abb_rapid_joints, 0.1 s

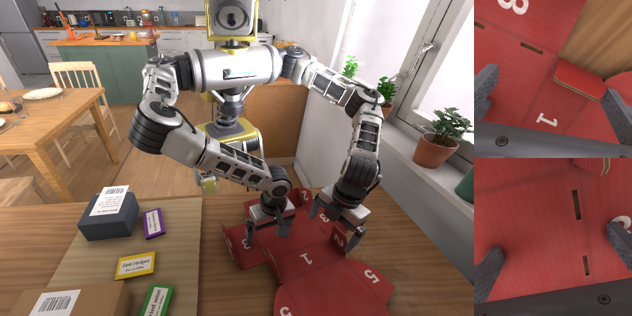R joints 88 15 -120 87 -91 60 -104, 434 -50 15, 1 0 -100, -5 -100 0, 110. L joints 75 23 -89 74 80 -79 150, 511 97 55, 0 -5 -100, 99 14 -1, 110. Torso joints 413. Base. Camera 738 -285 564, -74 32 -59, 39 92 1
T_ROB_R: MoveAbsJ [88.1,15.0,-119.7,87.2,-90.8,59.6,-104.1], vmax, fine, tool0;
T_ROB_R: g_MoveTo 109.7;
T_ROB_L: MoveAbsJ [74.6,22.7,-89.5,73.5,79.9,-78.6,149.6], vmax, fine, tool0;
T_ROB_L: g_MoveTo 110.0;
Set_torso [413.3];
Set_base [0.0,0.0,0.0];

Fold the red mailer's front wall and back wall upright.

T_ROB_R: MoveAbsJ [86.3,14.6,-120.5,85.8,-91.5,58.3,-105.1], vmax, fine, tool0;
T_ROB_R: g_MoveTo 110.0;
T_ROB_L: MoveAbsJ [75.3,24.6,-88.4,77.6,82.7,-82.3,151.3], vmax, fine, tool0;
T_ROB_L: g_MoveTo 109.8;
Set_torso [411.9];
